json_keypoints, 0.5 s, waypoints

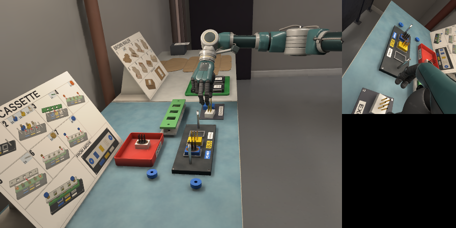R 566 -394 931, 0 0 -100, 28 96 0, 55, tips 15 11 125, 24 81 125, 6 82 125, -10 40 66, -22 39 59. Base. Camera 542 588 1325, 16 -90 -42, -99 -13 -9
{"arm": {"points": [565.6, -393.5, 1051.1, 555.3, -429.7, 931.1, 576.0, -357.3, 931.1], "thumb": [14.9, 11.3, 124.6], "index": [23.7, 81.5, 125.4], "middle": [6.5, 81.7, 125.5], "ring": [-9.7, 40.2, 65.8], "little": [-21.5, 38.9, 59.4]}, "base": [0.0, 0.0, 0.000]}

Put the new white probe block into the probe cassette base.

{"arm": {"points": [559.7, -400.5, 1037.4, 550.3, -437.4, 917.5, 567.9, -364.1, 917.3], "thumb": [15.0, 10.8, 124.6], "index": [23.7, 81.6, 125.4], "ring": [-9.8, 40.1, 65.0], "little": [-21.3, 38.8, 59.3]}, "base": [0.0, -0.1, 0.000]}
